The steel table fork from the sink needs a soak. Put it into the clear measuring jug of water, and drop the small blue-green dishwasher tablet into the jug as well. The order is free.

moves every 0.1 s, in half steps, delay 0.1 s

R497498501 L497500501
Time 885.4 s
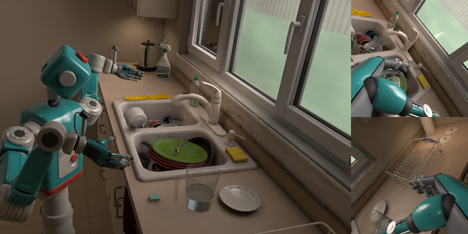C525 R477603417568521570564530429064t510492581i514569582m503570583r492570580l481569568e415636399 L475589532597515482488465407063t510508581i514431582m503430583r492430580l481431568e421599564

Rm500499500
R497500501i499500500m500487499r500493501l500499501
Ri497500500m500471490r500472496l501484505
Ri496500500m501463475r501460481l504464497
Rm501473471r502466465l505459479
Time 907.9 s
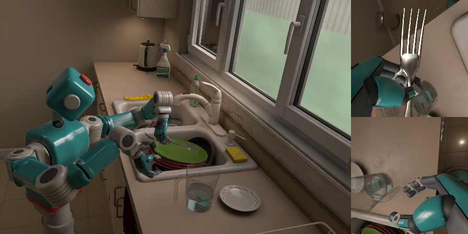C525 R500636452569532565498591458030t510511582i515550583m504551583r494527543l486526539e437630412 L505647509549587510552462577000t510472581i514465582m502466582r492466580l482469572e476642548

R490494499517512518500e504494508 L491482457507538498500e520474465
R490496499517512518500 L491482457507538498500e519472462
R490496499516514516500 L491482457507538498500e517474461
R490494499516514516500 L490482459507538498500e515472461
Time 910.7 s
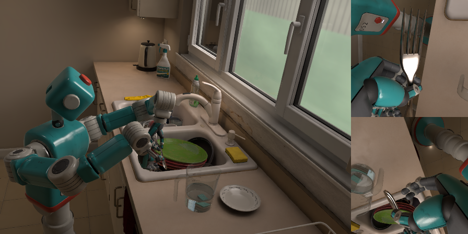C525 R502636455571541557448585503021t510515582i515546583m504546583r494527543l486526539e443628421 L501635478547586478587451496000t510472581i514465582m502466582r492466580l482469572e482621522

Rt500504499i500498499m500498499r500499500l501500500
Rt501509498i500495500m500495499r500500499l500500499
R494500498t499498501i500499501m500498501r500500501l500500501
Rt499499501m500498501
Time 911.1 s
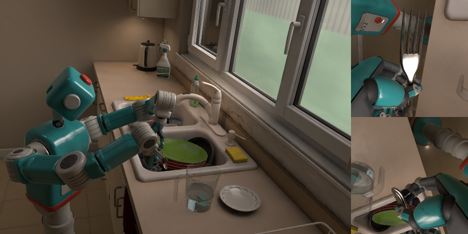C525 R504638458569544558445584502010t510523580i515542582m504543581r494526543l486526539e445627425 L501635478547586478587451496000t510472581i514465582m502466582r492466580l482469572e482621522

Rt499499502i500497501m500497501
Rt500501501m500496500
Rt500503500i500495500m500496500
Rt500505500i500494499m500496500
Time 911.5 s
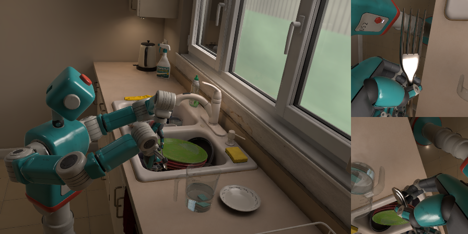C525 R504638458569544558445584502007t510523582i515539583m504539582r494527544l486526540e445627425 L501635478547586478587451496000t510472581i514465582m502466582r492466580l482469572e482621522

Ri500494499m500496500
Rt500499500i500499500m500495500
Rt501506498i499497499m500498499
Rt502515494i498494497m499496497r500500498l500500498
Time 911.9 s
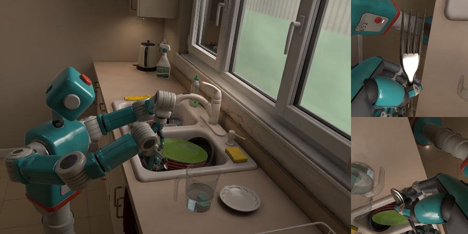C525 R504638458569544558445584502002t510523583i516536583m504535583r494527544l486526540e445627425 L501635478547586478587451496000t510472581i514465582m502466582r492466580l482469572e482621522

Rt503523489i498490496m499493495
Ri498490495m499492495l501500498
Ri497489495m499491495r500500498l501500498
Rt502520490
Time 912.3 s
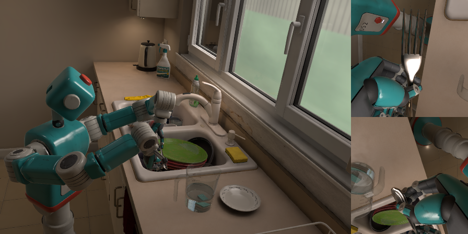C525 R504638458569544558445584502000t510526582i517535583m504535582r494527542l486526538e445627425 L501635478547586478587451496000t510472581i514465582m502466582r492466580l482469572e482621522

Rr500500498
Rr500500498l500500498
hold
hold
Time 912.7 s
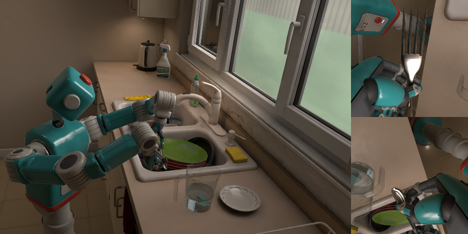C525 R504638458569544558445584502000t510526582i513535583m505535582r494527540l486526536e445627425 L501635478547586478587451496000t510472581i514465582m502466582r492466580l482469572e482621522

Rr500500498
hold
R492500499
hold
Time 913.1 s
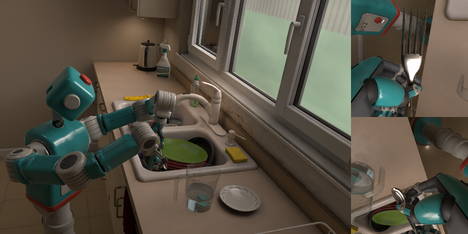C525 R504638458569544558445584502000t510526582i513535583m505535582r494527538l486526535e445627425 L501635478547586478587451496000t510472581i514465582m502466582r492466580l482469572e482621522

hold
hold
Lt500499499i499500500m500499500r500499500l499498500
Lt500507501i500493501m500492501r500495500l498491501
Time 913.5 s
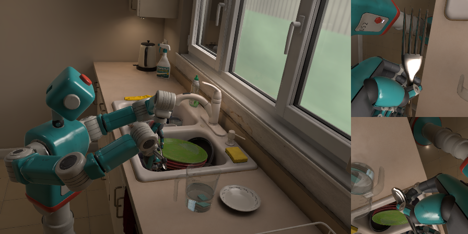C525 R504638458569544558445584502000t510526582i513535583m505535582r494527538l486526535e445628425 L501635478547586478587451496000t510472581i514465582m502466582r492466580l482469572e482621522

Lt500515501i500486501m500485501r500488501l498483501
Rt502519490m498490494r499501500l500501499 Lt500517501i500485500r500486500l501480500
Lm500489500
Li500495500r500492499
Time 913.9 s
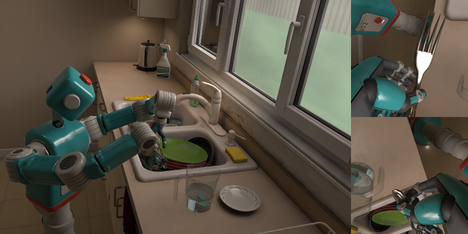C525 R504638458569544558445584502000t509526582i513535583m505536583r494527537l486526534e445628425 L501635478547586478587451496020t510484582i514453583m502454583r492456581l480454574e482621522

Ll501497499
Lr500497500
Rt506520491i500492497m499488493r500501499l500501500
hold
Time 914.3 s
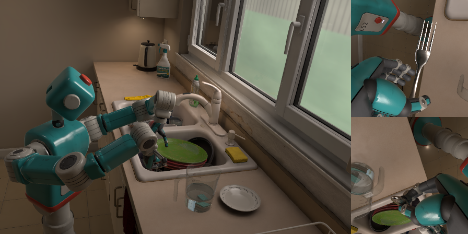C525 R504638458569544558445584502000t506526581i513533582m504537583r493527537l486527534e445628425 L501635478547586478587451496032t510490582i514448583m502448583r492448580l482447572e482621522

L489488496
L477466488e487470483
Rt507520490i500493496m499487492 L463450490500496500500e477454488
L453444501500490500500e470452503
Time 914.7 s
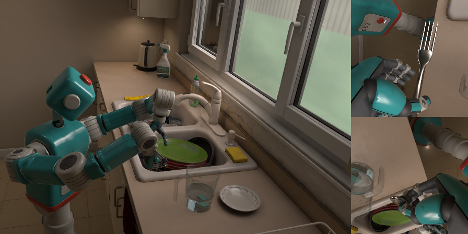C525 R504638458569544558445584502000t506526582i513533582m504537583r493528537l486528534e445628425 L499632477546586478587452496032t510490582i514448583m502448583r492448580l482446572e481618521

R496496494499500497500 L451454528501482498500e470460526
R499494485494498492500t507520490i500495498m498486491 L452472556500472500500e471478556
R502490475490494484500 L455486572500468500500
R504486468486490479500 L457490572500468500500
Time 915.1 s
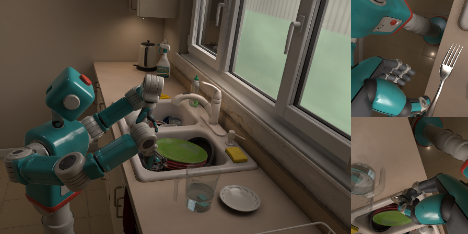C525 R504638456570543557447585500000t507526582i515533582m505537583r493528537l486528534e444627424 L490623482549585484587451507032t510490582i514448583m502448583r492448580l482446572e474610528

R505482466485490476500 L462492563500470500500
R506480470482488473500 L465492556500474500500
R506480481480488470500 L470492547500478500500
R508478494480488470500t507520490i498495498 L474492540500482500500
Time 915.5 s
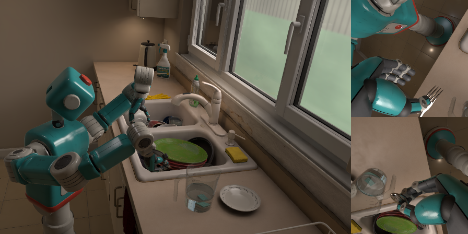C525 R506634450572537558463592487000t509526582i516534582m505536583r493528537l486528534e442626422 L483621497552585495583451525032t510490582i514448583m502448583r492448580l482446572e470612540

R507476504480486470500 L480496529500486500500
R506476513480486470500 L489498513
R505478516483488469500
R505478516483488469500i498493497
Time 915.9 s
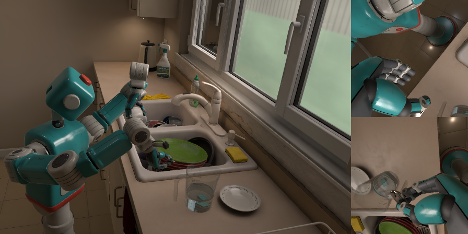C525 R509629451574530560485594471000t510526582i516535583m505536582r493528537l486528534e441625421 L479621503552585499580451534032t510490582i514448583m502448583r492448580l482446572e468614545

R505476516480486470500
R507474517480486470500
R506476519480486470500
R505476516480486470500
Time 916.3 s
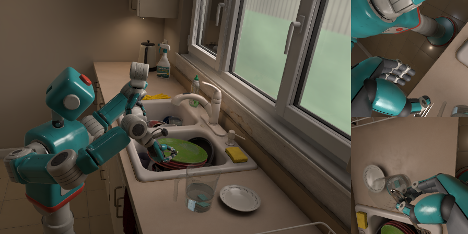C525 R511624454573523564509590458000t511526582i517535583m505535582r493528537l486528534e441624421 L480621503552585500581451534032t510490582i514448583m502448583r492448580l482446572e468614545

R505476516481488468500
R508476515483488469500
R507476517482486471500
R507476517480486470500
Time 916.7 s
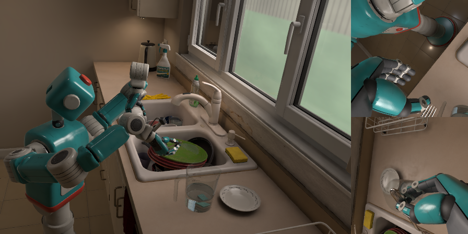C525 R513619458572516568532579447000t511526582i517535583m505535582r493528537l486528534e441623422 L480621503552585499581451534032t510490582i514448583m502448583r492448580l482446572e468614545

R505476516480488470500
R505476516480488470500
R507476517481486468500t503520490i497492497m498489493
R508476515483486469500
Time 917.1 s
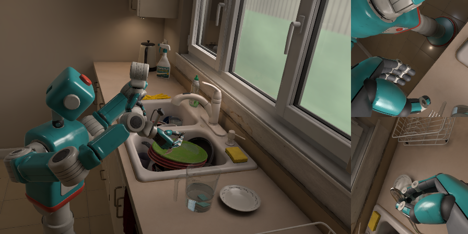C525 R515614462568512573552562441000t511526582i517535583m505535582r493528537l486528534e441622423 L480621503552585499581451534032t510490582i514448583m502448583r492448580l482446572e468614545

R508480513482488471500
R510484514480488470500
R512488515480486470500
R513494513480486470500i498491496m498489493
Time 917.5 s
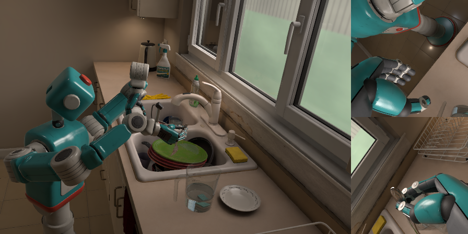C525 R518610465563508577569540440000t511526582i516535583m505535582r493528537l486528534e442623424 L480621503552585499581451534032t510490582i514448583m502448583r492448580l482446572e468614545

R513500511480488470500
R515502511483488469500
R515502511482488471500
R514504509483488473500t503520490i496492496m499490494
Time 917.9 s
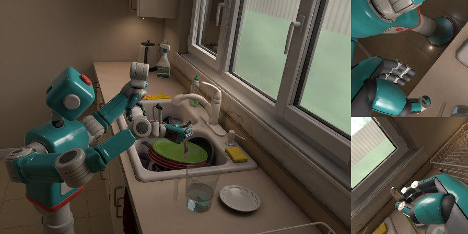C525 R522610468557507582581516443000t511526582i518535583m504535582r493528537l486528534e444626426 L480621503552585499581451534032t510490582i514448583m502448583r492448580l482446572e468613545

R510504508487490477500
R508502507487492481500
R504502506489492484500i497490496m499491495
R503502505492494487500
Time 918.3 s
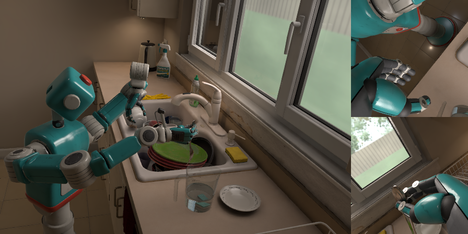C525 R525611470551507585586495449000t511526582i515536583m504534582r493528537l486528534e446628428 L480621503552585499581451534032t510490582i514448583m502448583r492448580l482446572e468613545

R499500502495496490500t502519490i498489495
R496500501i499488494m497490494
hold
Rt500520490
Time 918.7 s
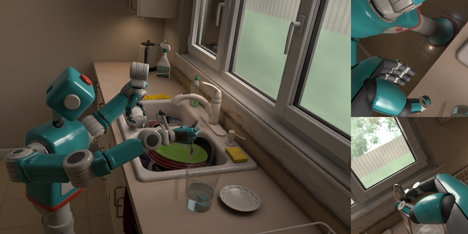C525 R527611471549507587587487452000t512526582i513535583m506534582r493528537l486528534e447629430 L480621503552585499581451534032t510490582i514448583m502448583r492448580l482446572e468613545

Ri498490496
hold
hold
hold
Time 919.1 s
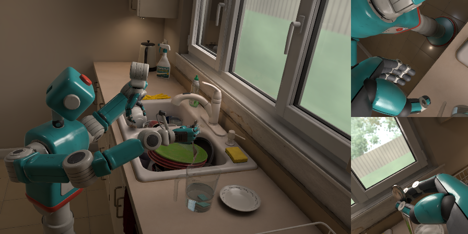C525 R527611471549507587587487452000t511526582i515536583m505534582r493528537l486528534e447629430 L480621503552585499581451534032t510490582i514448583m502448583r492448580l482446572e468613545

R491500501t500520490i499489495m498491495
hold
hold
Ri497494497m498490494
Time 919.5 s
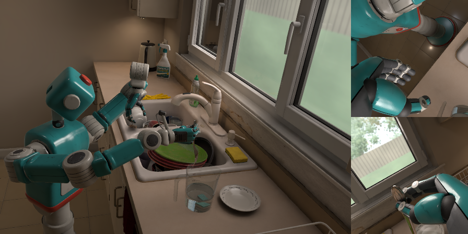C525 R527611471549507587587487452000t511526582i517535583m505534582r493528537l486528534e447629430 L480621503552585499581451534032t510490582i514448583m502448583r492448580l482446572e468613545

Ri497496498m498489493
R493504502499500502500
R499526504499502508500i497492497m499490494
R504552506499504515500t502519491i497490496m500491495
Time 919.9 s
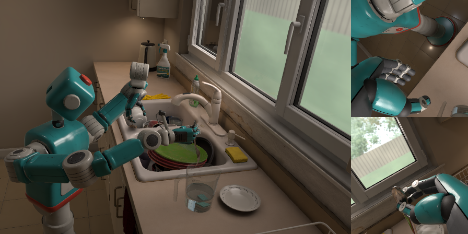C525 R527611471549508587587488452000t510526582i516536583m503535582r493528537l486528534e447629430 L480621503552585499581451534032t510490582i514448583m502448583r492448580l482446572e468613545

R506572508499506516500
R504582508499506516500
R501582504498504512500
R496580501499502508500
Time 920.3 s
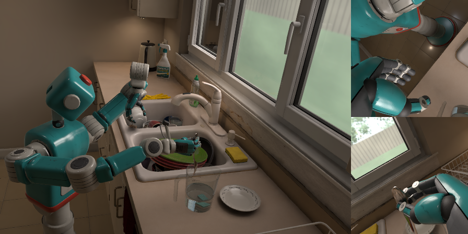C525 R529625473551514585586497449000t510526582i515536583m503535582r493528537l486528534e448634430 L480621503552585499581451534032t510490582i514448583m502448583r492448580l482446572e468613545

R492576497500502506500
R492572497
R492566499
R490556499
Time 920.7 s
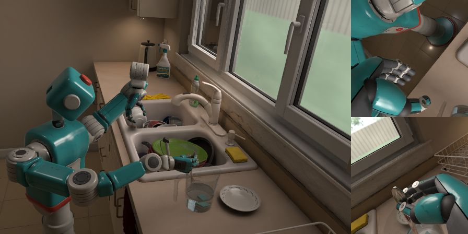C525 R529641472551517584585501448000t510526582i515536583m503535582r493528537l486528534e449645429 L480621503552585499581451534032t510490582i514448583m502448583r492448580l482446572e468613545

R491544497
R492534497
R494518498
hold
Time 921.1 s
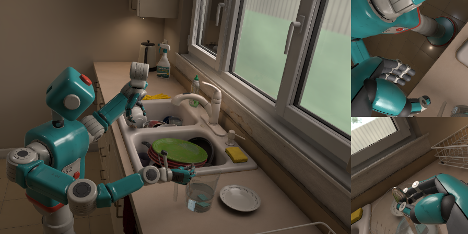C525 R529651472551517584585501448000t510526582i515536583m503535582r493528537l486528534e448653428 L480621503552585499581451534032t510490582i514448583m502448583r492448580l482446572e468613545

hold
hold
hold
hold
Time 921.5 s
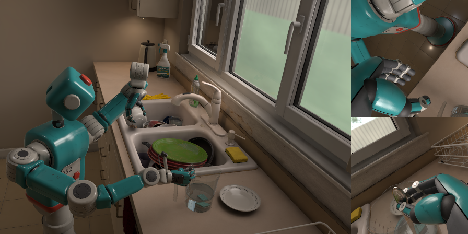C525 R529652472551517584585501448000t510526582i515536583m503535583r493528537l486528534e448653429 L480621503552585499581451534032t510490582i514448583m502448583r492448580l482446572e468613545

R496498499t501519491i498489495
hold
hold
Ri496494497
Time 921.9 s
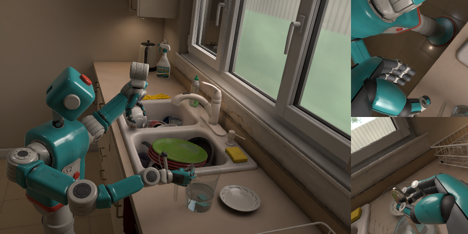C525 R529652472551517584585501448000t509526582i518534583m503535583r493528537l486528534e448653429 L480621503552585499581451534032t510490582i514448583m502448583r492448580l482446572e468613545

Rt504520490i496496498
hold
Rt502510496i499497499m500495497
Rt500499500i501498499m500499500
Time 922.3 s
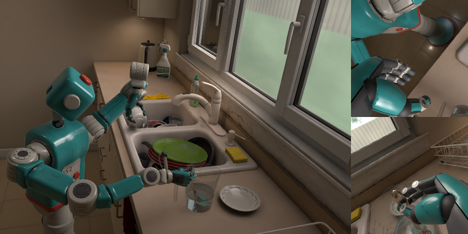C525 R529652472551517584585501448000t508526582i516535583m503536583r493528537l486528534e448653429 L480621503552585499581451534032t510490582i514448583m502448583r492448580l482446572e468613545

Rt500497501i502500500m500501500
Rt500496500i502503499m500504500
Rt500490500i502511500m500511500r500500501l500500501
Rt501484500i501517500m500516500r500498502l500498503
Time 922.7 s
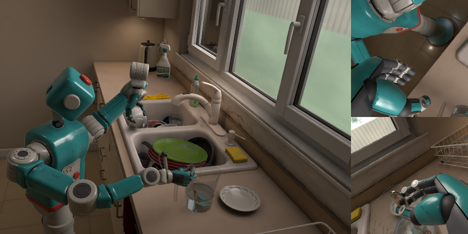C525 R529652472551517584585501448004t508523582i518535583m503538583r493528537l486528534e448653429 L480621503552585499581451534032t510490582i514448583m502448583r492448580l482446572e468613545

Rt502488500i499515501m501512500r500499504l500499502
Rr500499502l501499503
Ri497503500r500500502l500500502
Rm501501500r500501502
